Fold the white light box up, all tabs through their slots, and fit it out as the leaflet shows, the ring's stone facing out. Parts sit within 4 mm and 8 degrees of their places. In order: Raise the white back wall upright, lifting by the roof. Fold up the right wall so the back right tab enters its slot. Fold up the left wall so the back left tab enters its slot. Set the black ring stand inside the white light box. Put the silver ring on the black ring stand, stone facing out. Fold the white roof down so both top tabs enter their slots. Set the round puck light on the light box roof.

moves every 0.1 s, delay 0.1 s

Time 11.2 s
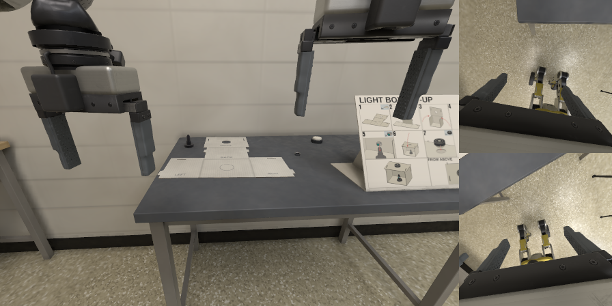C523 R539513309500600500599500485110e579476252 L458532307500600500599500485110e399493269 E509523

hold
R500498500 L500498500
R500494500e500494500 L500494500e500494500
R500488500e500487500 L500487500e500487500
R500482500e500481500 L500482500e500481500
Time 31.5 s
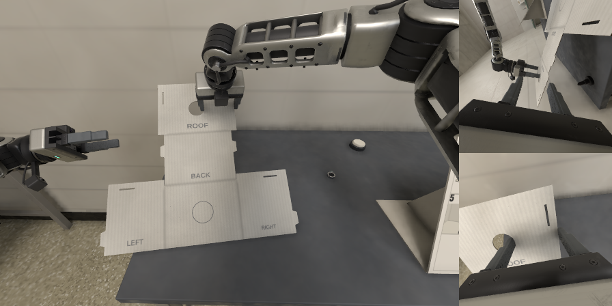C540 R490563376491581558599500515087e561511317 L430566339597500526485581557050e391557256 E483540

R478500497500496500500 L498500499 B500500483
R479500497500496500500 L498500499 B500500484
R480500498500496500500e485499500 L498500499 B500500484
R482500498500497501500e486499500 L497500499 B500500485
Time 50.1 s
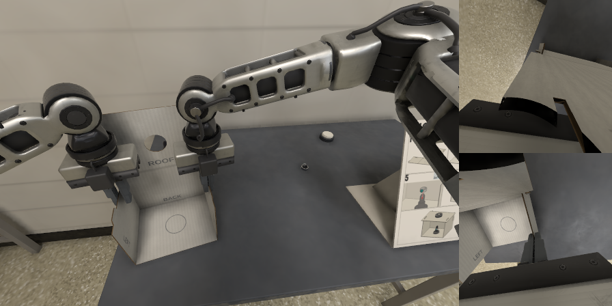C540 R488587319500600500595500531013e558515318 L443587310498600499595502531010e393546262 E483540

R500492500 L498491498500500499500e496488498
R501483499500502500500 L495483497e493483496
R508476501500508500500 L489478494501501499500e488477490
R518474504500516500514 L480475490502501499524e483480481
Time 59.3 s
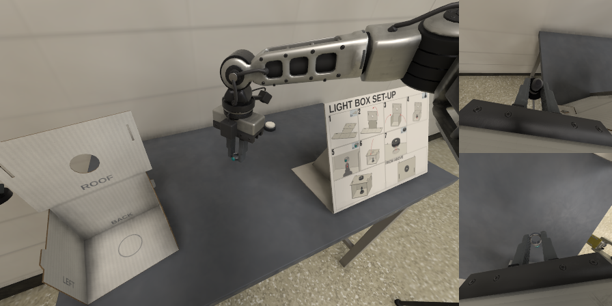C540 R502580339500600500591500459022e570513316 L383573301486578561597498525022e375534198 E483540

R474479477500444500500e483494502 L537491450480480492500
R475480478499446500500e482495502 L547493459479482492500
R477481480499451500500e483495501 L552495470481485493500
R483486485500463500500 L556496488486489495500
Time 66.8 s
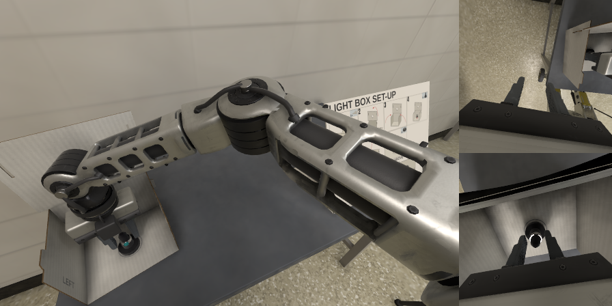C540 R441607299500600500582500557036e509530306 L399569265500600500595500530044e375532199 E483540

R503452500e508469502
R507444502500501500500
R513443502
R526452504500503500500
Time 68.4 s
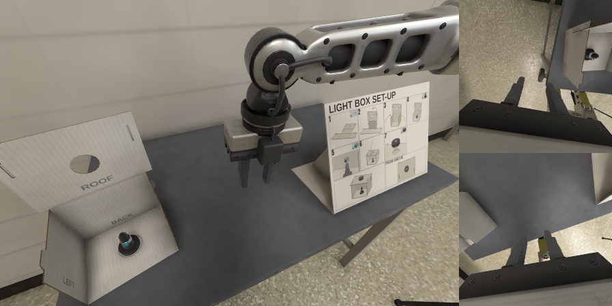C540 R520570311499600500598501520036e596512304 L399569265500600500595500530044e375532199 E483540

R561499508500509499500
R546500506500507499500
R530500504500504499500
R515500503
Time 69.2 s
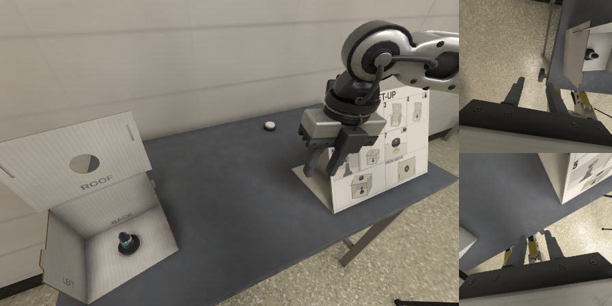C540 R545569315500600500600500507036e613521290 L399568265500600500595500530044e375532199 E483540

hold
B500500503
B500500512
B500500525
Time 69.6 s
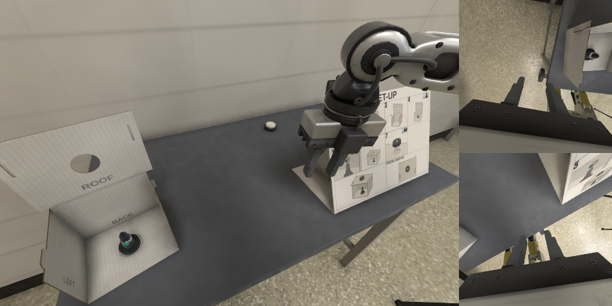C540 R545569315500600500600500507036e613521290 L399568265500600500595500530044e374532199 E483540

R499500500 L499500499 B500500538
B500500549
R499500500 B500500558
B500500566
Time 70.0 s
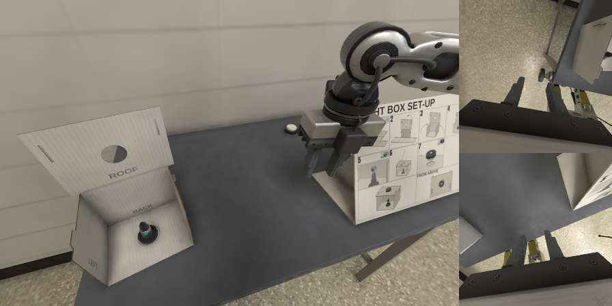C540 R545569315500600500600500507036e613521290 L399568265500600500595500530044e375532199 E483540

R499500500 L500500499500499500500 B500500572
B500500575
R500500500500499500500 B500500576
B500500575
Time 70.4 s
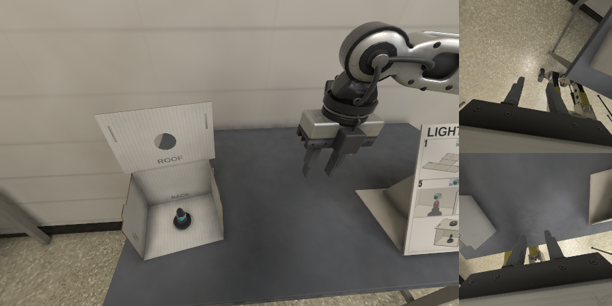C540 R545569315500600500600500508036e613520290 L399568264500600500595500531044e375532199 E483540

B500500571
B500500565
B500500556
B500500546
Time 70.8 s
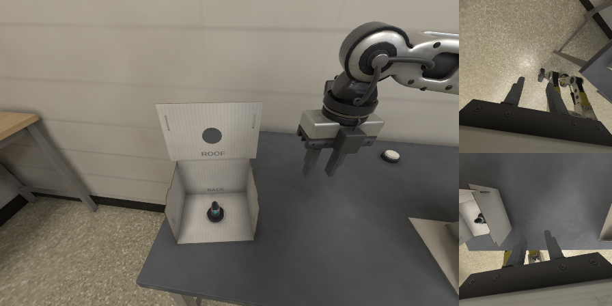C540 R545569315500600500600500508036e613520290 L399568264500600500595500531044e375532199 E483540

L500500501 B500500535
B500500523
R501500500500501500500 B500500510
L501500501500501500500
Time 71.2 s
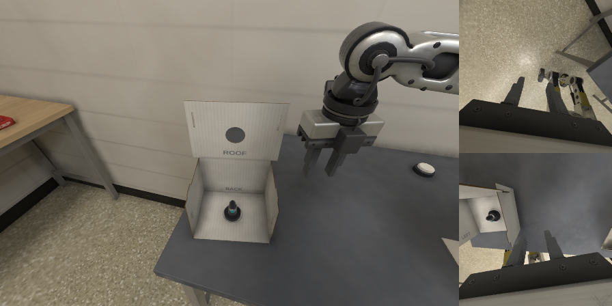C540 R545569315500600500600500508036e613520290 L399568265500600500595500531044e375532199 E483540

hold
hold
hold
R507501503501502499500 L508499504498498498500
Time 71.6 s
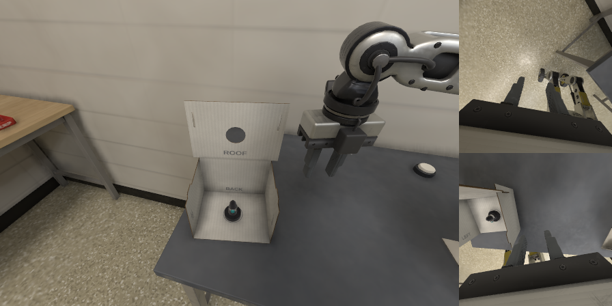C540 R545569315500600500600500507036e613521290 L399568265500600500595500530044e375532199 E483540

R516503507502505498540 L518497510496495495500
R530507513504510497500 L532494520493492491500
R544509518506515496500 L545491527490488487500
R555511523507519495500 L554489532488486485500
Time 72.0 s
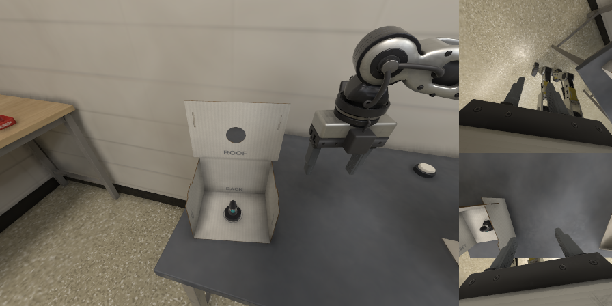C540 R557572320504600506600496493076e618526283 L412566273514599491591491542044e373532216 E483540

R561512525507521494500 L558488535487485484500
R563512525508521493500 L560488536487485483500e514498556
R563511525509521493500 L560488536487484483500
R563511525509521493500 L559487536487484483500
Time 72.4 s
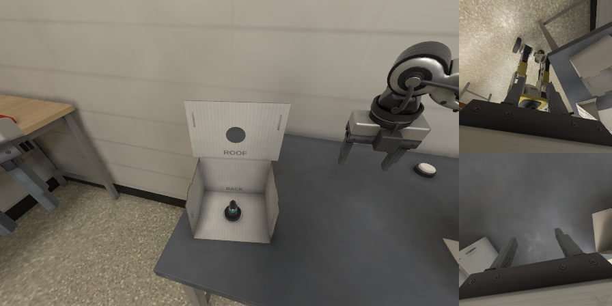C540 R584577331516598514592490462076e624533272 L437560288540589478575481563044e379531241 E483540

R563511526508521493500 L559487537487484483500
R563511526508521493500 L558487538488484483500
R563511526509521494500 L557486538488484483500
R563511525509521494500 L554484539488484483500e526506532
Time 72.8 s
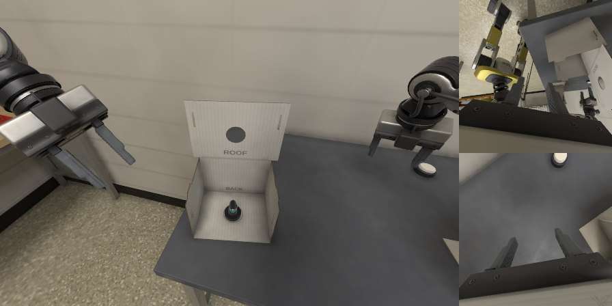C540 R611582342530594518574489434076e625535267 L462555305566571475553480582044e389534259 E483540

R563511525509521493500 L549481540488484483500e525504527
R563511525509521493500 L538475541488484483500
R562511525509521493500 L528469543488484483500
R561512524508521493500 L521467543488484484500
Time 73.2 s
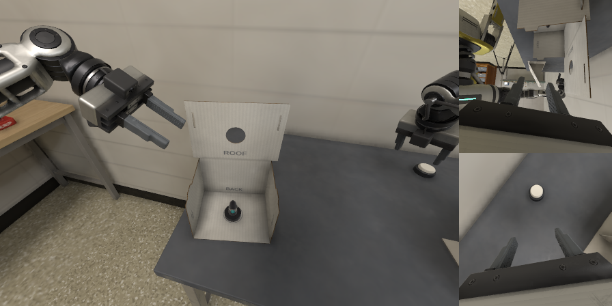C540 R638587353544588517548492413076e624534272 L479544322586547481528487595044e400536271 E483540

R559513523508519493500 L519470541489485485500
R552517521507516494500e485493532 L523481536491488487500e523511515
R544522517506512496500e482496535 L527493528493490490500
R534522514505508497500 L524500520495493493500
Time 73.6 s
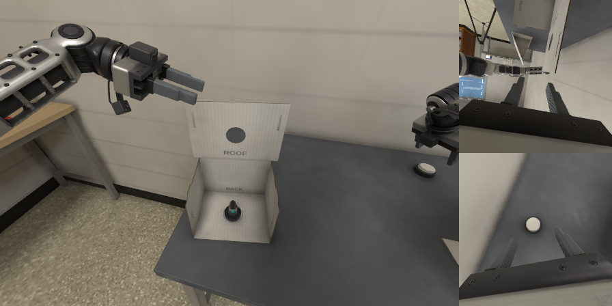C540 R661595361554583512525498403076e617532286 L490536337596528492509498600044e411539277 E483540

R523525508503504498500 L517501511498496496500
R513520506 L509502505499498498500
R506513504 L503502502
R502506503501500500500 L500501501500499500500
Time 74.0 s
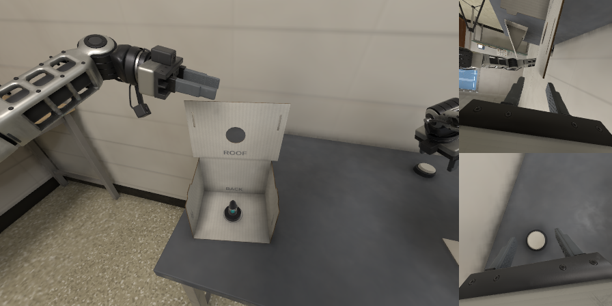C540 R668603363556582512521500402076e612535293 L495536341597524494506500600044e414540279 E483540

R501503502 L500500500
hold
hold
hold
R499507501 L500503498501500500486
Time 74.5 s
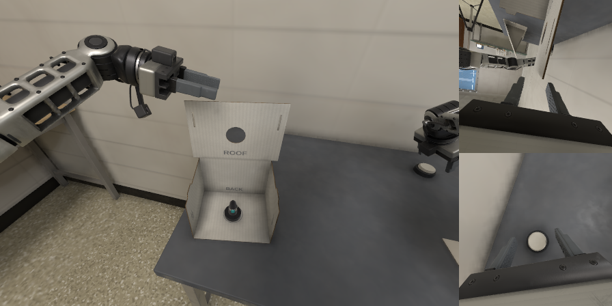C540 R669604364556582512521500402076e611536294 L495536341597524495505500600044e414541279 E483540

R499516501499500500500 L500507496502500500500
R499523502 L499513497502500500500
R499524502 L499516499
R499518501 L500514500501500500500
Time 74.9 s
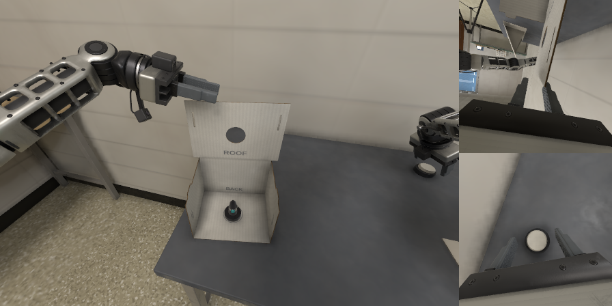C540 R668611364556582512521499402076e607541298 L494540339597524496505498600030e412544278 E483540

R499510500 L501510500
hold
R500501500
R500500500500500500460 L500500500500500500470
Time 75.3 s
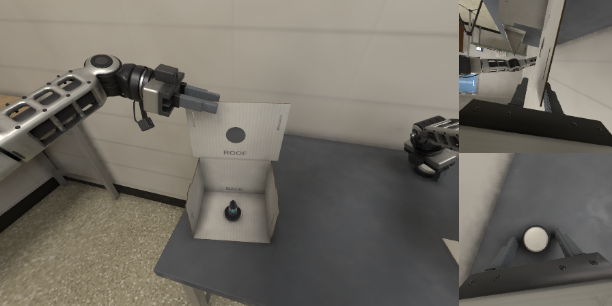C540 R668615364556582512521500402076e606543298 L495544340597524496505497600030e412545277 E483540

R500500500500500500460
R501500500500500500460
R500500500500500500490
R500500500500500500490
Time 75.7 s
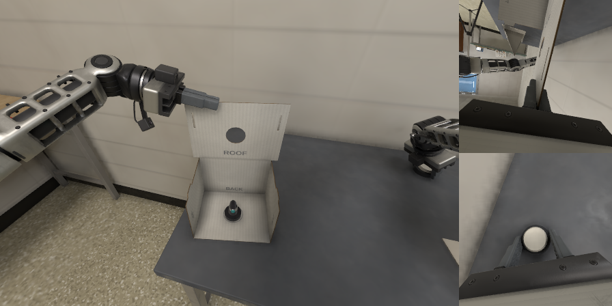C540 R668615364556582512521500402054e606543299 L495544339597524496505497600001e412545277 E483540

R500500500500500500490
hold
hold
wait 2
R500494500 L499500496503500500500
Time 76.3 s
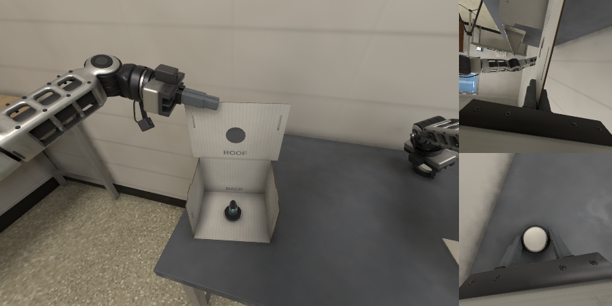C540 R668615364556582512521500402054e606543299 L495544339597524496505497600001e412545277 E483540

R499486500 L499501492506500499500
R495476497500500502500 L498502486511500499500
R489470495499500504500 L499504480515500499500
R477469490498500509500 L498506476518500499500
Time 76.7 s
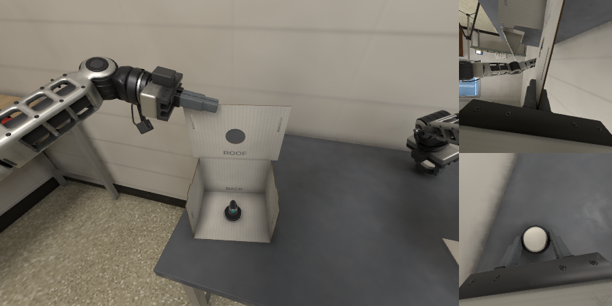C540 R667608364555583512521500402054e611536294 L494544335597524499505485599001e406549273 E483540

R463472485496500514500 L498508475519501499500
R451476479495500518500 L498510475519501499500
R442480476495499521500 L498512476519501499500e483515479
R438481474494499522500 L498514477520500499500e485515479
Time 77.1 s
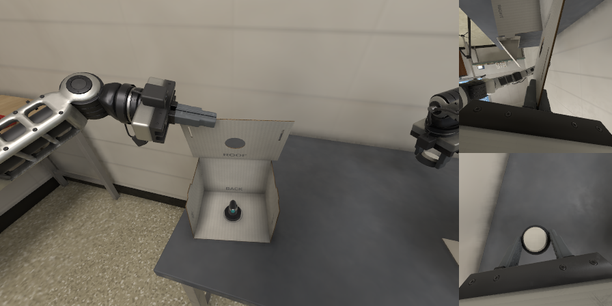C540 R649596356536593507522499402054e620532280 L494547324597522506504457590001e398556264 E483540

R437482474493499523500 L498515478520500499500e487517478
R436482474493499524500 L498517479519501499500e490519478
R436481474494499524500 L499518480519501499500e493519479
R436480473494499524500 L499520482519501499500
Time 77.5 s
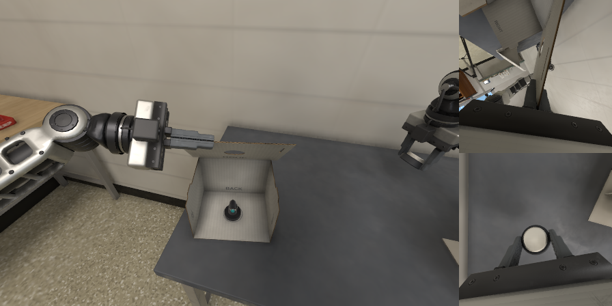C540 R623588345503600499524498403054e624533272 L493554315598518512504432574001e394563254 E483540

R436479473493499524500 L499521483519501499500
R436479474493499524500 L499522485519500499500
R436479474494499524500 L499523486519500499500
R436478473494499524500e501506491 L500523488519501499500
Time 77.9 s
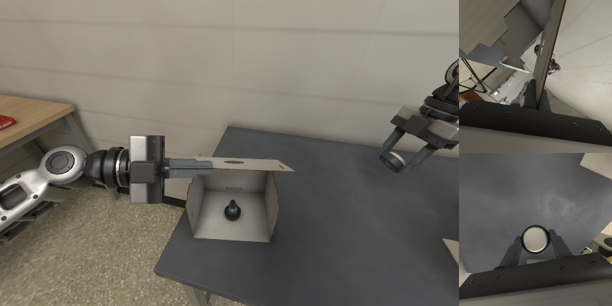C540 R596579333470595490526498404054e625535267 L493563308598512516502414550001e393573244 E483540

R436477474494499524500e501507492 L500524489519501499500
R437476474493499524500e501506494 L500523491519500499500
R438476474493499524500 L500522493517500499500
R442477475494499522500 L500517496512501499500
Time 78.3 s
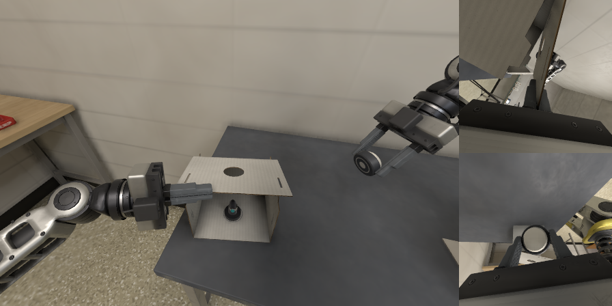C540 R569569321441579482529499404054e626538264 L493573303598506519501403524001e397583235 E483540

R448479478495499520500 L500511498508501500500
R461484484496500516500
R475489490496500511500
R487495496 L500500500
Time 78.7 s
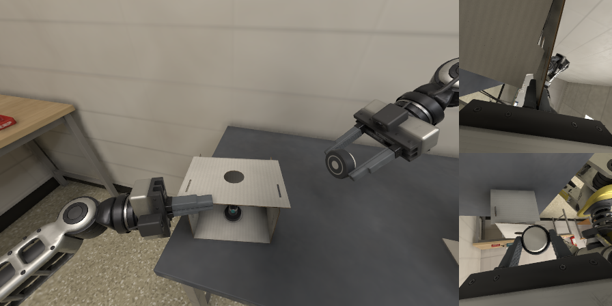C540 R550561313424560476530501405054e626538263 L493576303598503519501401514001e398585233 E483540

hold
hold
hold
L500502500501500500500
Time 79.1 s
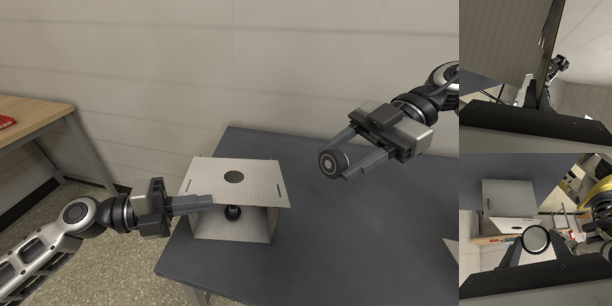C540 R548561312422558475530500405054e626538264 L493576303598503519501401514001e398585233 E483540

L500504499502500500500
L500505499503500500500
L500505499504500500500
L500505499504500500500
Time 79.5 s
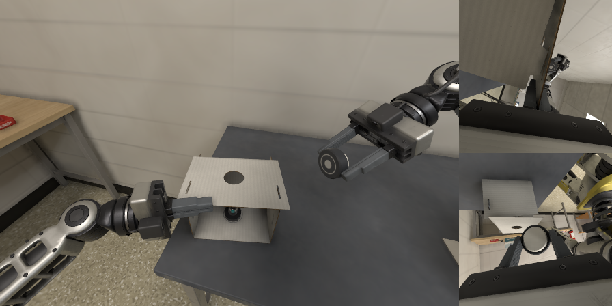C540 R548561312422558475530500405054e626538264 L493578302598502519501400509001e399586232 E483540

L500506500504500500500
L500506500504500500500
L500506500504500500500
L500505500504500500500
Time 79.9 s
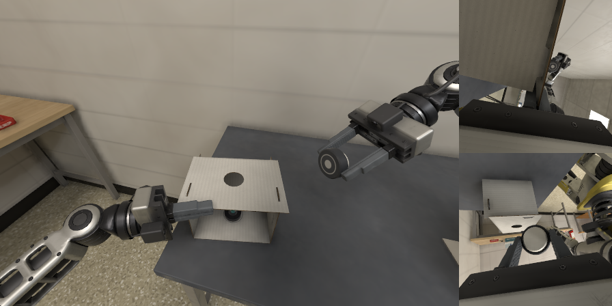C540 R548561312422558475530500405054e626538264 L493581302598501519500400503001e401588231 E483540

L500505500504500500500
L500505500503500500500
hold
hold
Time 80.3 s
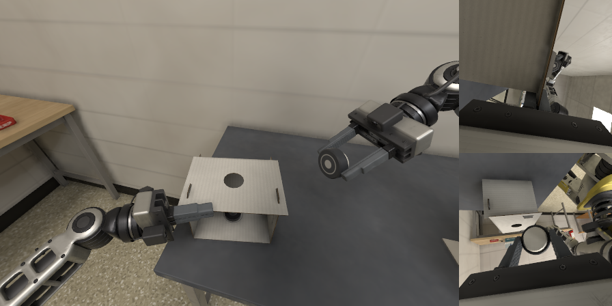C540 R548561312422558475530500405054e626538264 L493582302598500519500400499001e402590230 E483540

L500500500
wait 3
L500501500500500500525
hold
L500500499499500500500
R499499499 L499498496
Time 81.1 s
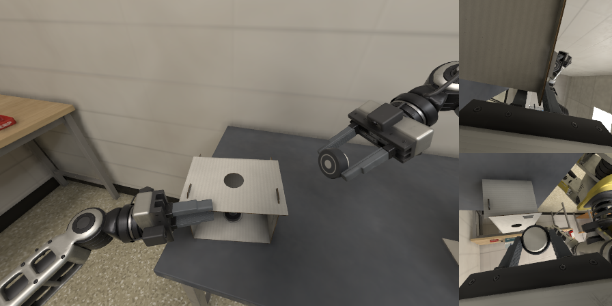C540 R548561312422558475530500405054e626538264 L493582302598500519500400499026e402590230 E483540

R491499497 L497498489
R480500494 L495496482
R464500490 L495488480500502500500
R451499486 L495478481500504500540
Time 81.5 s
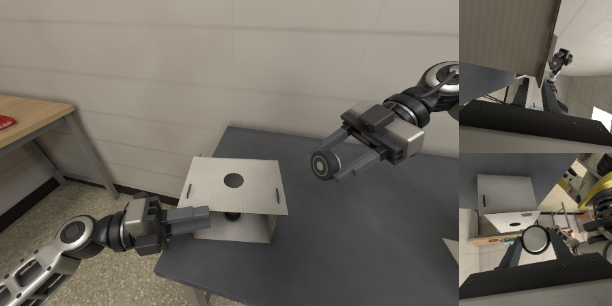C540 R539561310422558475530500405054e626536266 L491579295598500518500400500026e398588225 E483540

R442499483 L496467487500506500540
R438499481 L495460493500506500532
R436499481 L491462497500502500500
R436499481e473474547 L485471498500496500500
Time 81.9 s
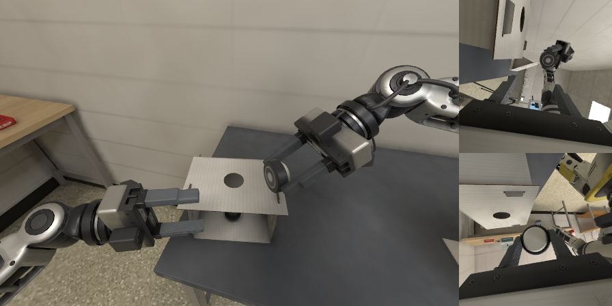C540 R513560301423558475530499405054e619529282 L488564291599500512500400500076e393582228 E483540

R437499481 L480482498500491499500
R440498482501501501500 L478491498500488499500
R448499484 L482497498500489500500
R458499487 L488499499500493500500e491489483
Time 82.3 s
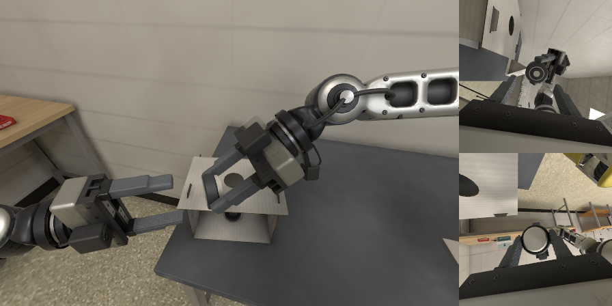C540 R488560293422558475530500405054e602517301 L480559290596500527500400500076e387576218 E483540

R470499491 L495500500
R479499495 L499501500500499500500
R487500497
R492500498
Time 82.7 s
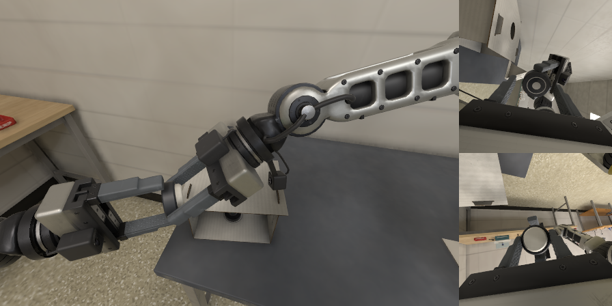C540 R478560290422558476530500405054e590511307 L479559290596500530500400500076e386575216 E483540

hold
L500500500500500500460
L500500500500500500460
L500500500500500500460
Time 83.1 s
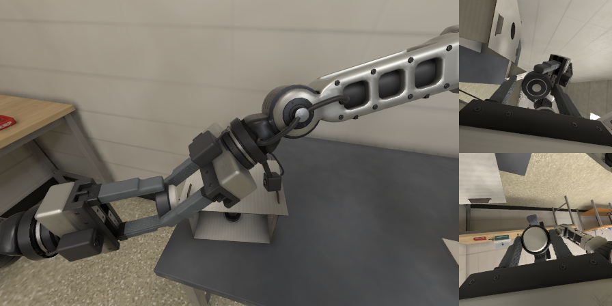C540 R477560290422558476530500405054e589510308 L479559290596500530500400500054e386575216 E483540

L500501500500500500490
L500501500500500500490
L500501500500500500490
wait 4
R500499500500500500524
hold
hold
hold
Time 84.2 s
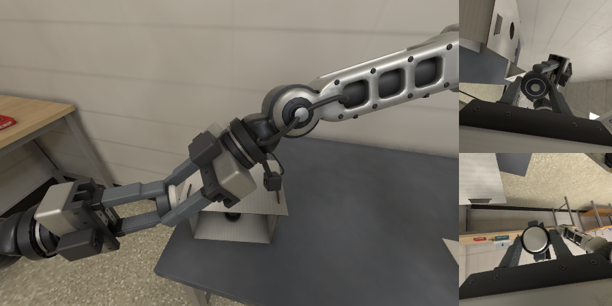C540 R477560290422558476530500405054e589510308 L479559290595499530500400500053e386575216 E483540

hold
hold
R505501501
R513501504
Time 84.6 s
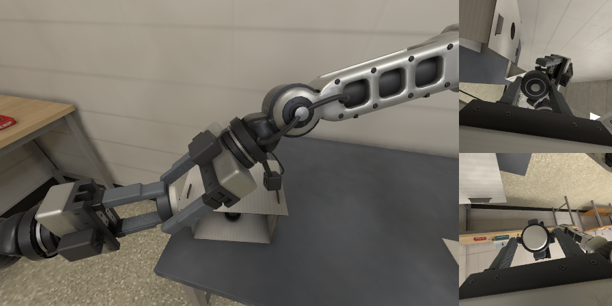C540 R477560290422558476530500405078e590510307 L479559290596500530500400500053e386575216 E483540

R527500508e532516484 L502500502499500503500
R543500513e545526472 L505501506498500507500
R551500515e549530463 L511503511496500514500e494484529
R550500514e542526461 L515504516494500520500e496478544
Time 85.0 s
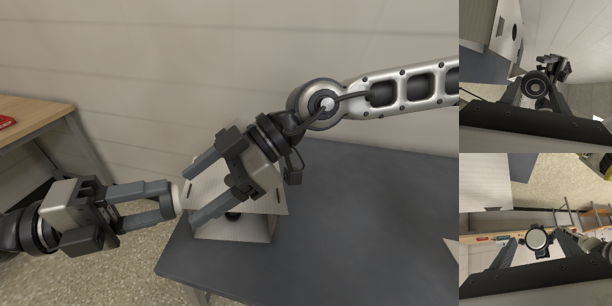C540 R491560295422558476529500404078e608520297 L480560292595508529507400502053e384571223 E483540

R546501513e533522462 L516505519493500524500e500473554
R545500514 L517506523491500528500e509471564
R547500515 L520506526490500533500
R549500515 L521506528489499536500
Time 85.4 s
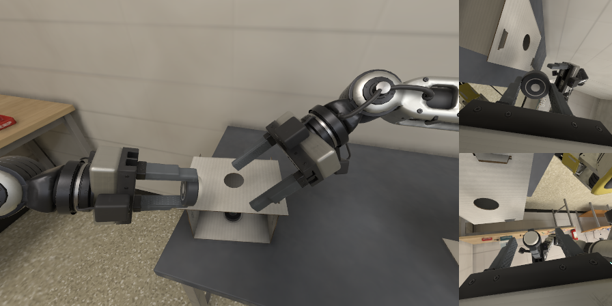C540 R511560301422557476530501404078e620529280 L488562301585546525544411514053e388558250 E483540

R554501516 L521507531489499540500
R558501518 L522508533488499544500
R558501518 L521507531488499542500
R554500516 L519506527489500538500
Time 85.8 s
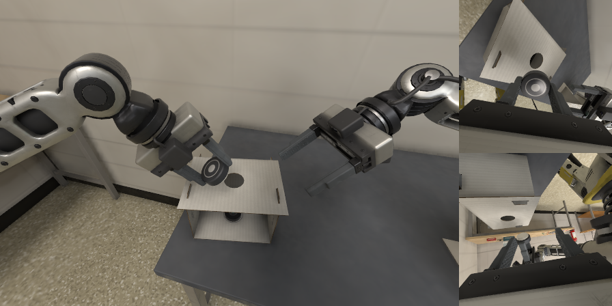C540 R535560308422557476530501404078e626536266 L497566315542590513586456527053e416535280 E483540

R543500513 L514505521491500531500
R530500510 L511503514494500521500
R517500506e500503498 L506502508497501512500
R507500503e500504499 L502501504498501505500
